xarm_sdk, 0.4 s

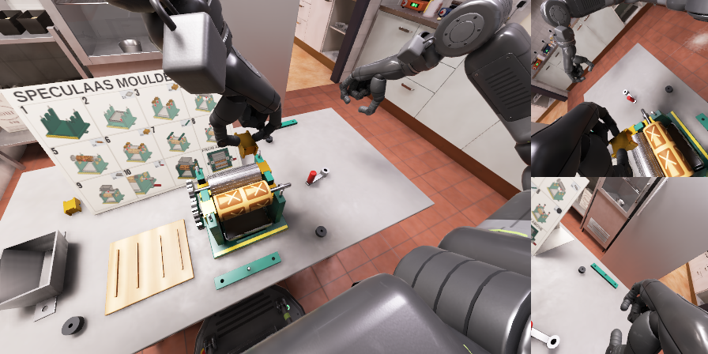R 431 -436 1011, 0 0 -100, 99 16 0, 18, tips 17 24 107, 17 69 108, 6 44 74, -10 40 66, -21 39 59. L 351 -105 1062, 11 13 -98, -6 99 13, 11, tips 18 -28 107, 18 -64 108, 6 -45 63, -10 -42 56, -22 -42 51. Base. Camera 140 -36 1265, 53 -29 -80, -40 -91 6
right.set_servo_cartesian([430.8, -435.5, 1010.5, -179.8, -0.1, 99.4])
right.set_gripper_position(157)
right.move_thumb(16.7, 24.0, 106.6)
right.move_index(16.9, 69.5, 108.1)
right.move_middle(6.5, 44.0, 73.6)
right.move_ring(-9.8, 40.3, 66.0)
right.move_little(-21.0, 38.8, 59.4)
left.set_servo_cartesian([350.9, -104.8, 1062.1, 172.6, 7.0, -177.2])
left.set_gripper_position(99)
left.move_thumb(17.6, -28.4, 106.7)
left.move_index(17.5, -64.0, 108.3)
left.move_middle(6.4, -45.2, 62.9)
left.move_ring(-10.0, -42.3, 56.3)
left.move_little(-21.7, -41.6, 51.3)
base.move(0.0, 0.0, 0.0)

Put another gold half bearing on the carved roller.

right.set_servo_cartesian([430.7, -435.7, 1010.1, -179.8, -0.1, 99.4])
right.set_gripper_position(160)
right.move_thumb(16.2, 23.1, 106.8)
right.move_index(16.8, 69.4, 108.1)
right.move_middle(6.5, 43.8, 73.2)
right.move_ring(-9.9, 40.3, 66.1)
right.move_little(-20.7, 38.8, 59.4)
left.set_servo_cartesian([334.7, -163.5, 1001.0, 172.2, 7.4, -180.7])
left.set_gripper_position(0)
left.move_thumb(17.6, -34.1, 103.3)
left.move_index(18.8, -54.9, 104.3)
left.move_middle(6.4, -44.4, 62.6)
left.move_ring(-10.4, -41.8, 56.8)
left.move_little(-21.0, -40.8, 52.0)
